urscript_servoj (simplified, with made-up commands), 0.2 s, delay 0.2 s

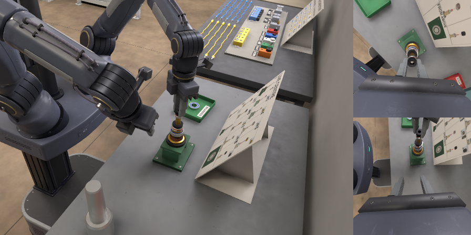R joints -6 18 -10 92 14 71 82, 459 -178 255, 0 50 -86, 100 0 0, 44. L joints -24 43 9 76 -24 74 -88, 497 4 205, -1 0 -100, 78 -63 -1, 23. Torso joints 482. Base. Camera 715 -659 747, -25 73 -64, 92 38 8
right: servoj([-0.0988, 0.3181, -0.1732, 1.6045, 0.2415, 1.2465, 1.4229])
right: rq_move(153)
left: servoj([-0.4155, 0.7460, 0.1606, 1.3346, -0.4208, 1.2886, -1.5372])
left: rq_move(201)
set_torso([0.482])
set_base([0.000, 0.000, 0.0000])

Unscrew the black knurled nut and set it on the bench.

left: servoj([-0.5431, 0.7376, -0.0505, 1.3389, -0.2838, 1.2504, -0.7380])
left: rq_move(255)
set_base([0.000, 0.000, -0.0001])
